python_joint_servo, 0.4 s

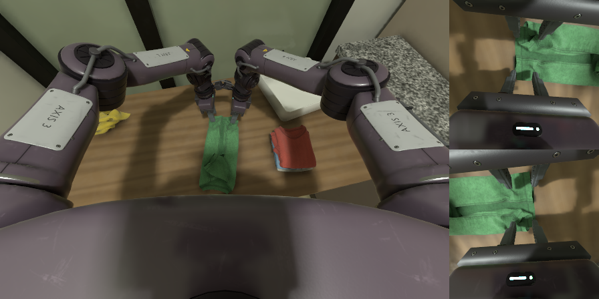R joints 78 6 -103 46 -67 10 45, 577 -36 40, -6 18 -98, 100 -6 -7, 34. L joints 83 4 -118 46 -60 24 45, 585 50 41, -8 -17 -98, -100 6 7, 34. Torso joints 762. Base. Head 0 64. Camera 119 0 672, 43 0 -90, 0 -100 0
right.servo_j([1.353, 0.111, -1.789, 0.806, -1.168, 0.176, 0.790])
right.gripper.move(0.034)
left.servo_j([1.450, 0.075, -2.059, 0.803, -1.041, 0.417, 0.787])
left.gripper.move(0.034)
torso.move(0.762)
base.move(0.000, 0.000, 0.000)
head.move(0.002, 1.118)

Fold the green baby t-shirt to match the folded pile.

right.servo_j([1.320, 0.047, -1.821, 0.679, -1.143, 0.214, 0.741])
right.gripper.move(0.037)
left.servo_j([1.407, 0.049, -2.079, 0.735, -1.015, 0.432, 0.764])
base.move(0.000, 0.000, -0.001)
